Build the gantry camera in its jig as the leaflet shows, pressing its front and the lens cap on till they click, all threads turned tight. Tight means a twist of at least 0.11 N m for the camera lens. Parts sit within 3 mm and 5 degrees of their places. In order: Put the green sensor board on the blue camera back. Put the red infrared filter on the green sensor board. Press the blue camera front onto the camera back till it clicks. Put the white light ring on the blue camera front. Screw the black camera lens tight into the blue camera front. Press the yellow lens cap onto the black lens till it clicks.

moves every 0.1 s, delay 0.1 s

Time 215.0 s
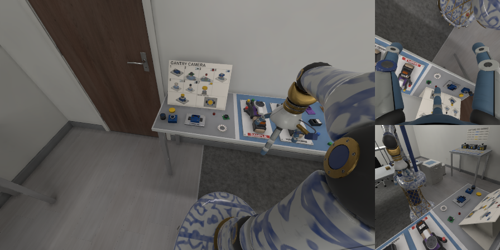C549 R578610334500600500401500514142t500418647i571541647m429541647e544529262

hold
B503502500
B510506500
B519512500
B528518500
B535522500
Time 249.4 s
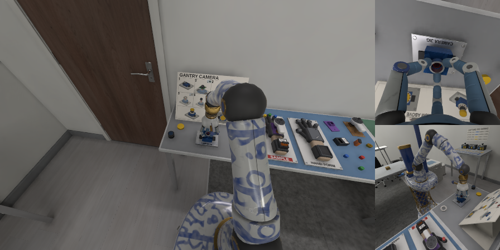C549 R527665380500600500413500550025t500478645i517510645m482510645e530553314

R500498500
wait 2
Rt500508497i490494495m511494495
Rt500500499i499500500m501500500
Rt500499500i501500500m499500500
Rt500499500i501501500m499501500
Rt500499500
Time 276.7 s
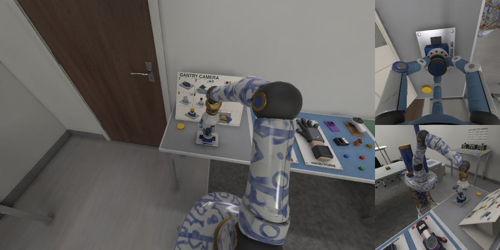C549 R527659380500600500423500437032t500475646i521512646m480512646e547552313

R501499499500554500500
R501500499500554500500
R501499499500555500500
R501499499500554500500
R501500499500554501500
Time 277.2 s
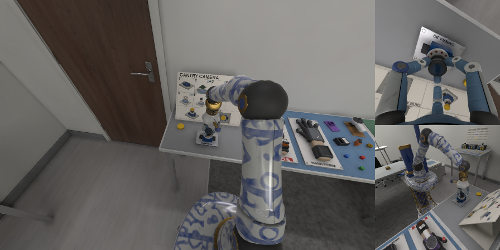C549 R527659380500600501406500535032t500476646i520513646m479512646e538550311

R501499499500554501500
R501499499499553500500
R500500499499554500500i485488492m516490492
R501500499500554500500
R501499499500554500500
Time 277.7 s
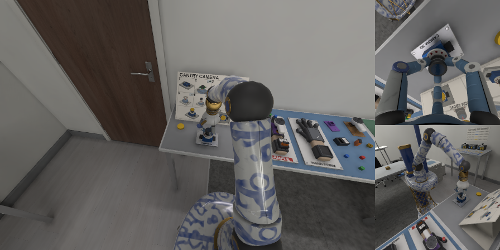C549 R527659380500600500483500598032t500476646i521513646m480512646e530551311

R501499499500554500500
R500500499500554500500
R501500500500554500500
R501499500500554500500i483490492m514490493e482504499
R501499500500554500500
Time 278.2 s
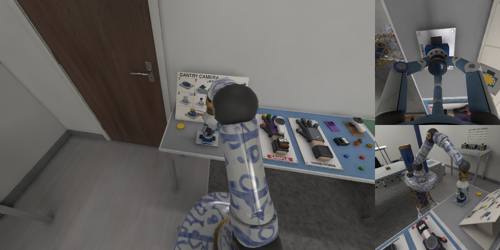C549 R527659380500600500582501557032t500475646i522511646m481512646e521553311

R501500500500554499500
R501500500500554499500
R501499500500554500500
R502499500500554500500
R502500500500554499500
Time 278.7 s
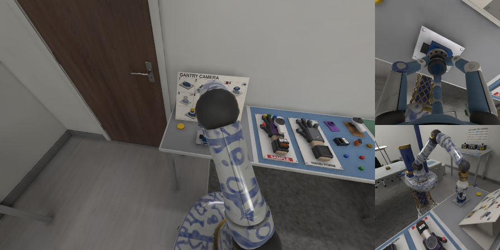C549 R527659379499600500591501458032t500475647i521511646m480511646e513556310

R502500500500554499500
R502499500500554500500
R503500500500554500500
R503500500500554499500i486491493
R503499500499540499500
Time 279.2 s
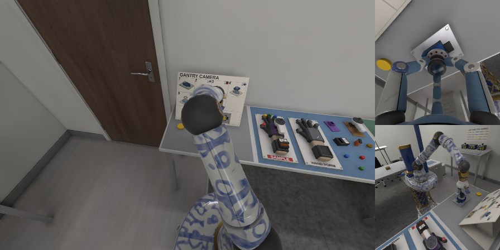C549 R527659379499600500520500402032t500475647i520512646m479511646e506559310

R503499500500517500500
hold
Ri487489493m517491492
R501500500500500500500
hold
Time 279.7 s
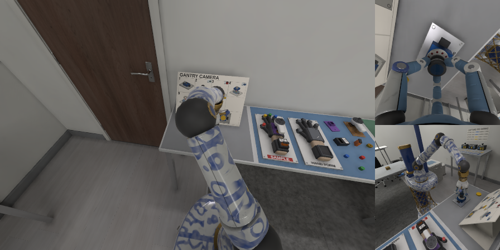C549 R527659379499600501484500401032t500475646i519513646m478511647e503561310

hold
hold
Ri488488493
R500500500500500500500
hold
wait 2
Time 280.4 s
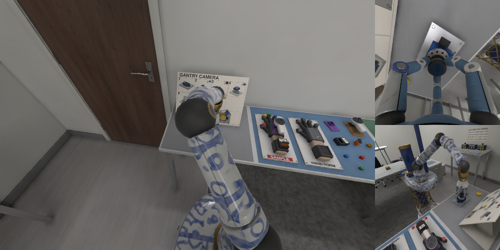C549 R526659380499600501483501402032t500475646i520512646m479511646e503561310

R500500500500500500500
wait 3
Rt500510496i490491495m512494494
Rt500504499i496497499m504498499
Rt500499500i501500500m499500500
Rt500499500i501501500m499500500
Rt500498500i501501500m498501500
Rt500498500i502501500m498501500
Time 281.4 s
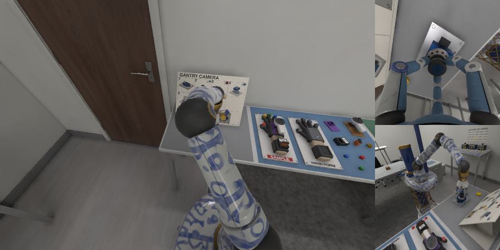C549 R526659380499600501483501401037t500473647i523513647m477513647e503561310

Rt500495500i505502500m495503500
hold
hold
hold
R501499500500495500500
R502499500499474499500
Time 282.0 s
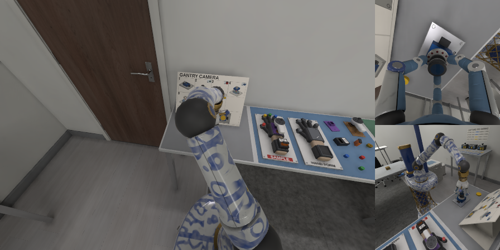C549 R526659380499600501484501401047t500468647i527515647m473515647e503561310

R503500500499453499500
R502500500500444500500
R501500500500442500500
R500500500500442500500
R499500500500442500500
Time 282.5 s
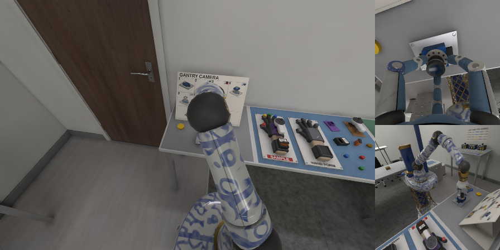C549 R527659380500600499577500436047t500468647i527515647m473515647e512556311

R500499500500442500500
R500499500500443500500
R500500500500443501500
R500500499500443501500
R500499500500442500500e512496500
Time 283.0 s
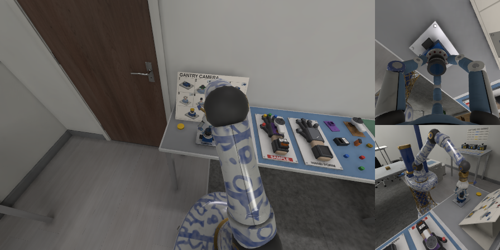C549 R527659380500600500595500530047t500468647i527515647m473515647e519553311

R499500500500442500500
R499500500500443500500
R500499500500443500500
R500499500500442500500
R500500500500442500500
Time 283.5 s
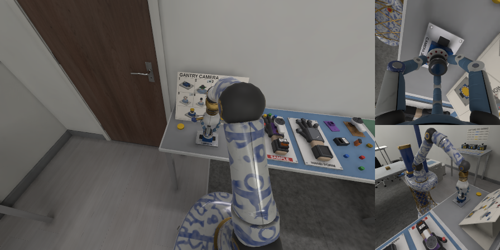C549 R527659380501600500505500600047t500468647i527515647m473515647e529551311

R500500500500443500500
R500500500500443500500
R500500500500442500500
R500499500500442500500
R499499500500443500500
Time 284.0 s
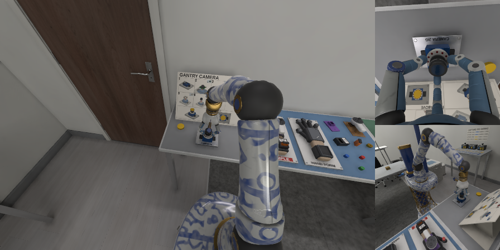C549 R527659380500600501413500549047t500468647i527515647m473515647e538551312

R499500500500443500500
R500500500500442500500
R500500499500443499500e512502501
R500500499500443499500
R500500500500442500500
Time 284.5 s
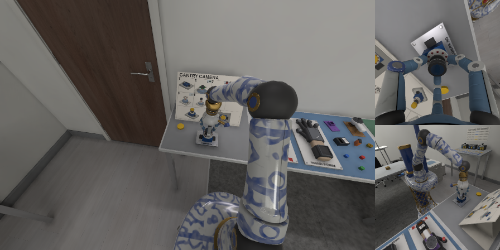C549 R527659379500600500417500444047t500468647i527515647m473515647e546552313

R500500500500442500500
R500500500500443500500
R499500500500443500500
R500499500500447500500
R500500500500467500500
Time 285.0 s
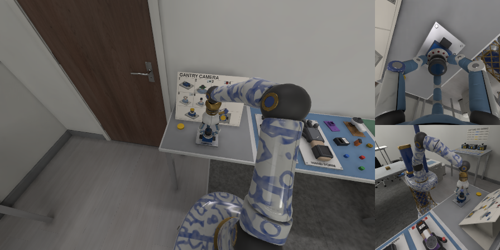C549 R527659380500600500501500400047t500468647i527515647m473515647e553554314

R500500500500489500500
hold
hold
Rt500506500i495498500m505498500
R500500500500500500500
Ri495498500m505498500
